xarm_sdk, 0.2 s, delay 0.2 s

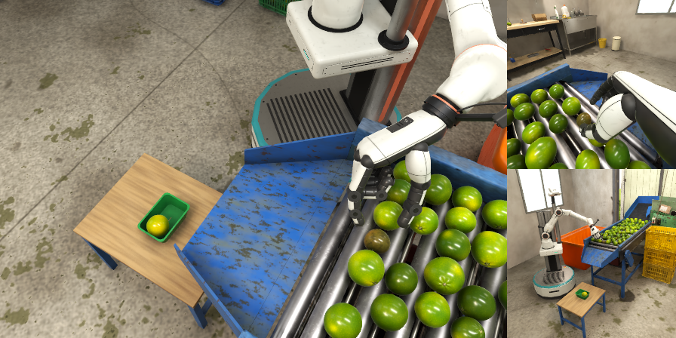R 271 719 521, 17 58 -80, 96 -28 0, 35, tips 21 27 177, 22 106 178, 9 61 105, -14 57 94, -30 56 85. Camera 572 959 1139, -14 -54 -83, -97 25 0
arm.set_servo_cartesian([271.0, 719.2, 520.6, -179.7, -36.9, 73.4])
arm.set_gripper_position(220)
arm.move_thumb(21.1, 27.4, 176.8)
arm.move_index(21.5, 106.4, 177.8)
arm.move_middle(8.9, 61.5, 105.5)
arm.move_ring(-14.1, 57.3, 93.7)
arm.move_little(-30.4, 55.9, 84.6)

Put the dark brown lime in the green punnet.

arm.set_servo_cartesian([274.8, 730.7, 490.8, -179.6, -37.2, 73.4])
arm.set_gripper_position(223)
arm.move_thumb(21.1, 26.9, 176.8)
arm.move_index(21.3, 106.8, 177.8)
arm.move_middle(9.1, 61.6, 106.0)
arm.move_ring(-14.1, 56.8, 94.0)
arm.move_little(-30.4, 55.4, 84.6)
